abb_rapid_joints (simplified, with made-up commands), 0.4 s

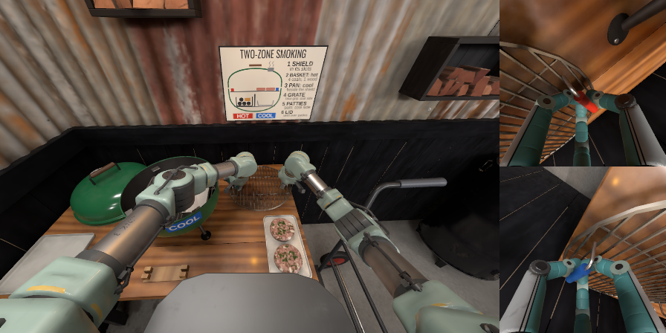R joints 53 15 -42 63 55 -89 -38, 709 -174 33, 47 2 -89, -4 100 0, 0, tips 0 -10 141, 6 1 139, -5 3 140. L joints 75 1 -98 46 77 -84 -10, 700 80 31, 42 27 -87, -4 96 28, 3, tips 0 14 145, 6 -3 142, -5 -6 142. Torso joints 338. Base. Head 0 40. Camera 114 -1 640, 76 0 -65, 0 -100 0
T_ROB_R: MoveAbsJ [52.6,14.8,-41.7,63.2,54.8,-88.7,-37.8], v10, fine, tool0;
T_ROB_R: g_MoveTo 0.0;
T_ROB_R: Set_thumb [0.0,-10.0,141.2];
T_ROB_R: Set_index [5.6,0.7,138.7];
T_ROB_R: Set_middle [-5.4,2.9,139.8];
T_ROB_L: MoveAbsJ [74.6,0.6,-97.6,45.9,76.7,-83.9,-10.0], v10, fine, tool0;
T_ROB_L: g_MoveTo 3.0;
T_ROB_L: Set_thumb [0.0,13.9,144.8];
T_ROB_L: Set_index [6.0,-3.1,141.6];
T_ROB_L: Set_middle [-5.3,-5.9,142.3];
Set_torso [338.5];
Set_base [0.0,0.0,0.0];
Set_head [0.0,40.1];

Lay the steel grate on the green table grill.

T_ROB_R: MoveAbsJ [56.0,15.6,-39.5,69.3,60.9,-100.4,-32.4], v150, fine, tool0;
T_ROB_R: g_MoveTo 4.3;
T_ROB_R: Set_thumb [0.0,5.2,133.7];
T_ROB_R: Set_index [-10.1,-5.8,129.0];
T_ROB_R: Set_middle [11.1,-6.3,128.5];
T_ROB_L: MoveAbsJ [80.1,3.7,-95.4,54.5,82.3,-92.9,-5.5], v150, fine, tool0;
T_ROB_L: g_MoveTo 0.0;
T_ROB_L: Set_thumb [0.0,-2.5,136.6];
T_ROB_L: Set_index [-7.8,4.6,132.9];
T_ROB_L: Set_middle [9.6,6.0,131.3];
